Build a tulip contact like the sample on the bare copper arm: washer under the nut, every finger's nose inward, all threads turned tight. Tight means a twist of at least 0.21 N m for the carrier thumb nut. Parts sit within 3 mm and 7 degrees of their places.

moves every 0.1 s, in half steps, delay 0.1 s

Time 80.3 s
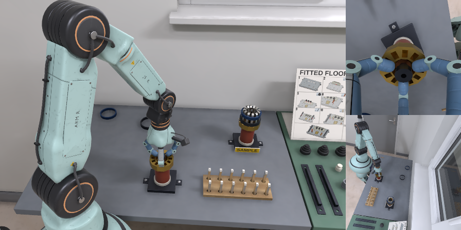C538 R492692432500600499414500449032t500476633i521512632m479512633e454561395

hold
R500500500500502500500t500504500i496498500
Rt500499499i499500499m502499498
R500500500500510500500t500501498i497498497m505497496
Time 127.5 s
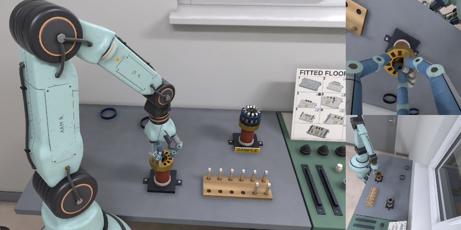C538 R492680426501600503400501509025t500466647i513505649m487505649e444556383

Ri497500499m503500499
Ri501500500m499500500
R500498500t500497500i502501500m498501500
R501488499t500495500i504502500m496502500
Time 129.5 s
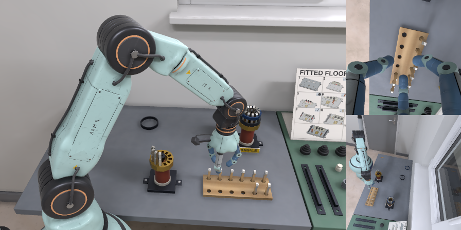C538 R545687419500600501554500584037t500474647i523513647m478513647e481571395

R575522490500596500500
R580524492500596500500
R581526491500592500500
R571534492499578499500
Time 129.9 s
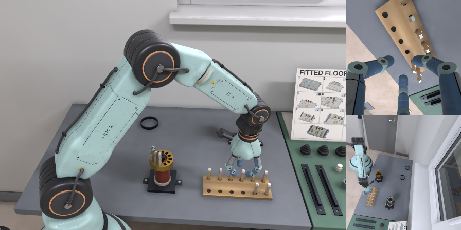C538 R562692417499600500596501529037t500474647i523513647m478513647e494580396

R560544494499564499500
R538552497499542499500
R520554498501524499500
R507544499
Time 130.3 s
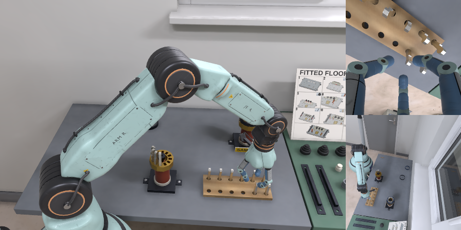C538 R571703416499600500600501495037t500474647i523513647m478513647e504589397

R501532499
R500516500499500499500
hold
hold
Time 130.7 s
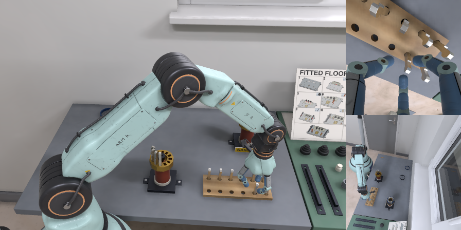C538 R571707416500600500600500493037t500474647i523513647m478513647e505592397

hold
Rt500493500i496498501m504498501
hold
Rt500494500i496498501m504498501
Ri496497501m504497501
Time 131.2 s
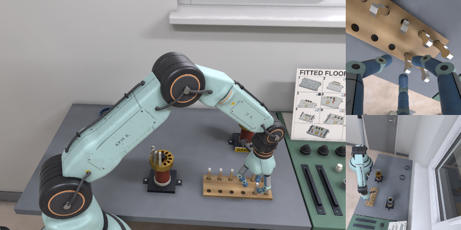C538 R571707416500600500600500494036t500467647i520512648m480511648e505592397

Ri496497501m504497501
Ri496497501m505497501
Ri494497500m506497499
Ri493497499m507496498
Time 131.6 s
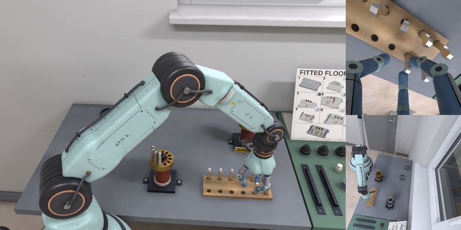C538 R571707416500600500600500494031t500466647i516509649m484509649e505592397

Ri492496498m507496498
Ri491495496m508496497
Rm509497497
Ri492498497m509499497
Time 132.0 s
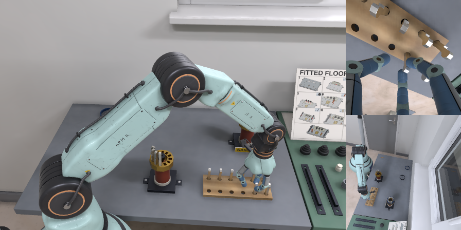C538 R571707416500600500600500494025t500466647i513505649m487505649e505592397

R500498500i492500497
R499482501m508500497
R496464501500498500500
R484446501500486500500
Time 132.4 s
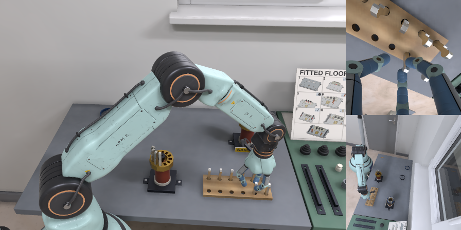C538 R571705416500600500600500494025t500466647i513505649m488505649e503589397

R472436502500470500500
R450438505500444500500
R433448507500422500500
R426458508500406500500
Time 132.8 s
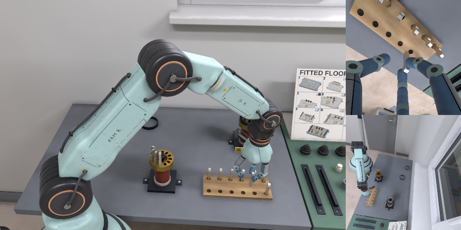C538 R563692417501600500597499525025t500466647i513506649m488505649e493579395

R425464507500398500500
R430470507499394501500
R433470507497392500500
R436472507499392499500
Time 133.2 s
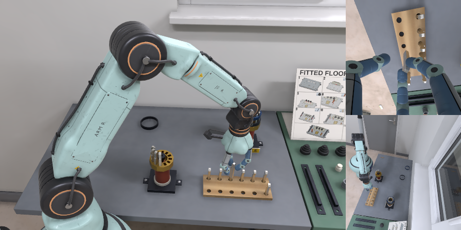C538 R548685419501600500552499585025t500466647i513506649m488505649e479569394

R437474506500394500500
R439474505499394501500
R440474506497394500500
R439474507497392500500
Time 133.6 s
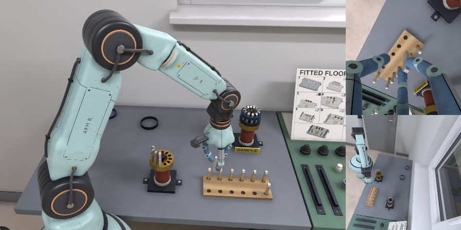C538 R536680420502600501485500599025t500466647i513506649m488505649e471565392

R436472507497392500500
R436472507499394499500
R435470506499394499500
R428468507497392500500
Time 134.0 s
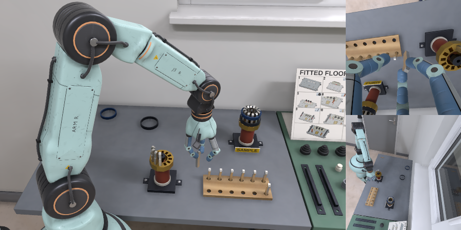C538 R520673422503600500413502549025t500466647i513506649m488505649e455559387

R425470507497396500500
R426476508497408500500
R430486510499420501500
R443508509499444501500
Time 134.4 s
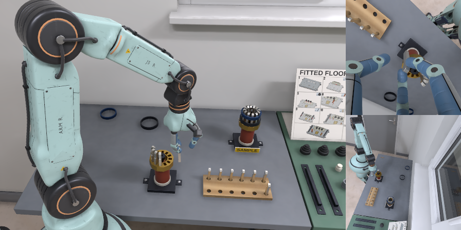C538 R506667423503600500401503486025t500466647i513506649m488505649e445556382

R459528508499468501500
R476534509499484501500
R490530507
R497518503
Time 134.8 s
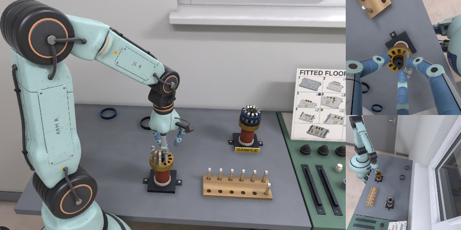C538 R496672425503600500410502457025t500466647i513506649m488505649e443556381

hold
hold
hold
R500500503
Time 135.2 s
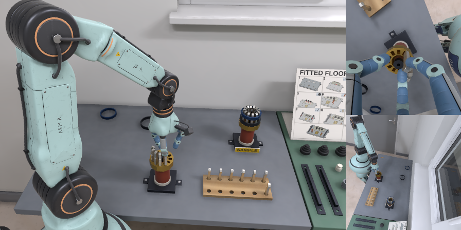C538 R496674425503600500410502457025t500466647i513506649m488505649e443556382

R498502507501498501500
R498504510500494503500
R500504508
R500504503499498501500
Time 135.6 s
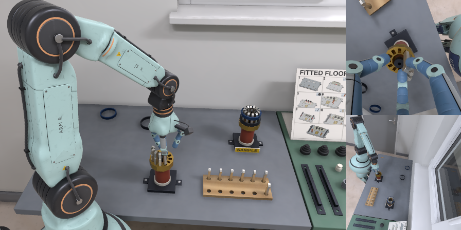C538 R496674427502600500410501456025t500466647i513506649m488505649e444556383

R500506500
R500506500
R500506500
R500508500
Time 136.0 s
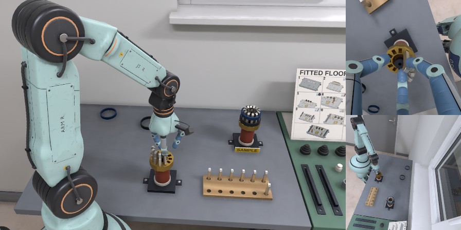C538 R496676427501600499411501455025t500466647i513506649m488505649e445557384

R500510500
R500512500
R500512500
R500510500
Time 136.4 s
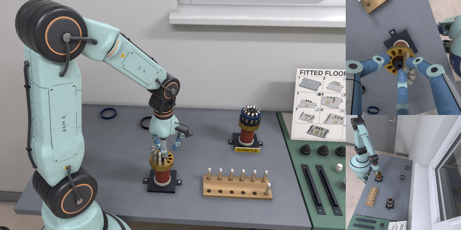C538 R496678427501600499411501455025t500466647i513506649m488505649e446557385

R500508500
hold
hold
hold
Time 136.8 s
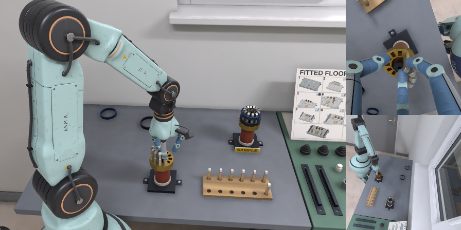C538 R496680427501600499411501455026t500466647i514506649m487505649e447557386

Ri496500499m504500499
Ri499500500m501500500
Rt500498500i502501500m498501500
R500498500t500495500i503502499m496502499
R501484499t500498500i503502499
R504470499t500502500
R514460498500508500500t500507500i509506499m491507499
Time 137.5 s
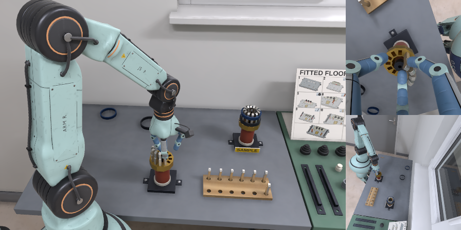C538 R496677427501600499411501455032t500463647i516507648m484506648e447557385

R527458497500518500500t500509500i507506499
R547472495500538500500t500508500m494505499
R567492493500560500500i501502499m498502499
R581512491500578500500
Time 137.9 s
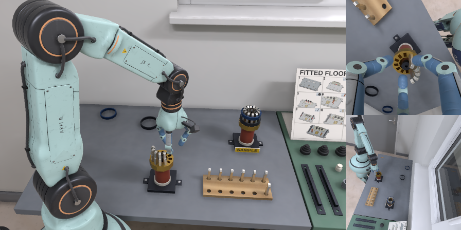C538 R506670426501600500402501481037t500473647i523513647m477513647e448557384

R585524489500590500500
R583528489501598499500
R577526489501602499500
R573524490500602500500
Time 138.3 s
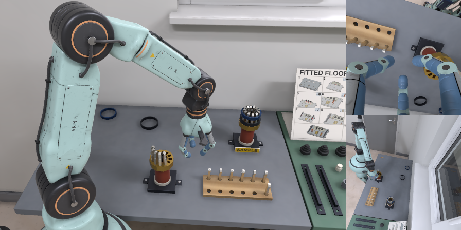C538 R523676423500600500414500550036t500474647i523513647m477513646e462561390

R571524492500602500500
R571524492500602497500
R568522492500604497500
R567522490501602499500
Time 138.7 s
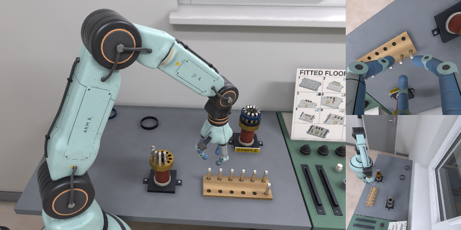C538 R539681421500600500473501596036t500474647i523513647m477513646e474567394

R567522490500602500500
R570522490500604500500
R571524492501604499500
R573526490501604499500
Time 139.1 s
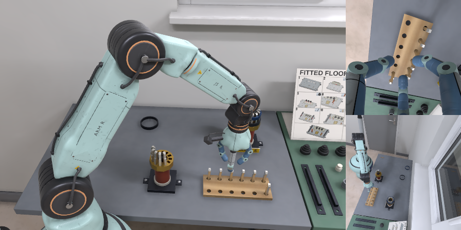C538 R554686419500600500548500588036t500474647i523513647m477513646e486574395

R575526490500602500500
R580526489500600500500
R585530489501598499500
R577538489501584499500
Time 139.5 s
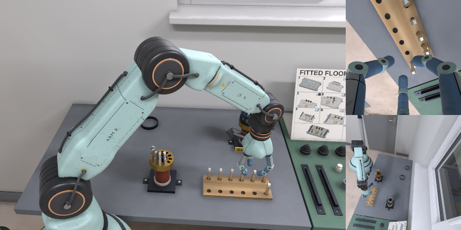C538 R571692417500600500595500531036t500474647i523513647m477513646e500585395

R563548491500568500500
R541556495499546499500
R523558498500526497500
R508546500
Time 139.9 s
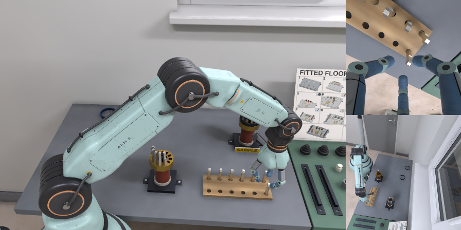C538 R581702416499600500600501496036t500474647i523513647m477513646e508594396

R501530499
R500516500500500500500
hold
hold
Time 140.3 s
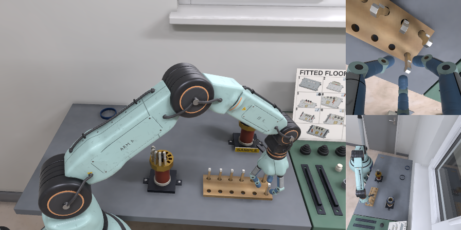C538 R581708415500600500600500493036t500474647i523513647m477513646e510598396

hold
Rt500492500i496497501m505498501
hold
Ri496498501
Ri495498501m504497501
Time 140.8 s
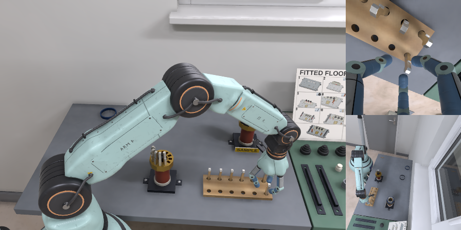C538 R581707416500600500600500493036t500467647i520511648m481511647e510598396

Ri495498501m504497501
Ri496497501m504497501
Ri494496499m505497500
Ri493496498m506497499
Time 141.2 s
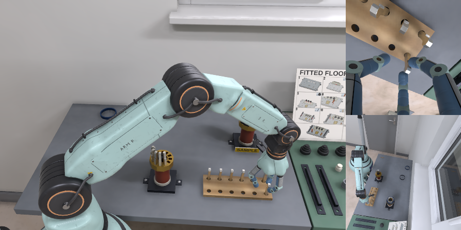C538 R581707416500600500600500494030t500466647i515509649m484509649e510598396

Ri493496498m507496498
Ri492496497m508497497
hold
Ri492499497
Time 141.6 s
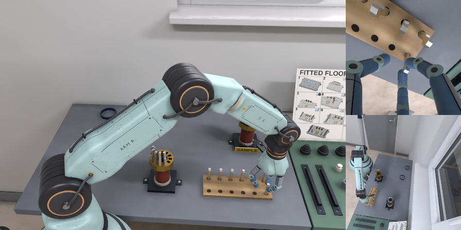C538 R581707416500600500600500494025t500466647i512505649m487506649e510598396

R500496500
R500484500
R497466500
R487448501500506500500
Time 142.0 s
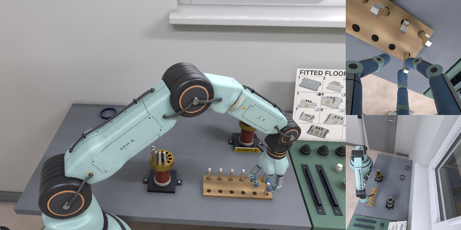C538 R581705416500600500600500494025t500466647i512505648m487506649e509596396

R474436505500514500500
R452440506500530500500
R430446510500546500500
R410452515500562500500
